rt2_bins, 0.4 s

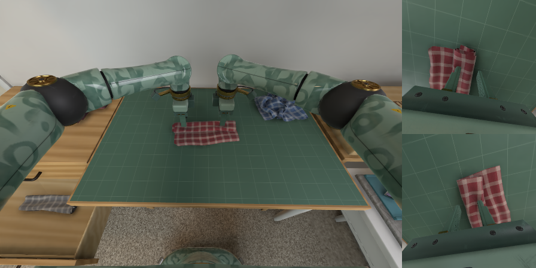R 607 -85 841, 0 1 -100, -100 1 0, 39. L 601 69 840, 0 0 -100, 100 -1 0, 38. Base. Head 0 52. Camera 179 0 1280, 62 0 -78, 0 -100 0

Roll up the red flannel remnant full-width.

0 128 128 110 128 128 128 164 128 128 110 128 128 128 168 128 128 128 128 128
